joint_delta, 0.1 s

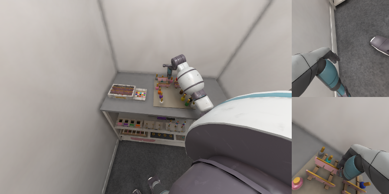R joints 22 39 11 94 20 -82 28, 646 -639 959, 0 0 -100, 80 -60 0, 0, tips 21 48 153, 29 67 155, 6 69 154. L joints -10 11 -4 49 1 -23 -5, 78 366 272, -48 25 -84, -85 9 51, 119, tips 22 14 152, 30 -130 154, 6 -130 154. Torso joints 563. Base. Head -32 49. Camera 102 -41 1541, 56 -35 -75, -52 -85 0

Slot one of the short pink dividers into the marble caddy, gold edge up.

R506501494505507495492499t501508498i500495498m500499500 L500500500499501500500500i500500500m500500500 B500500500 E500500
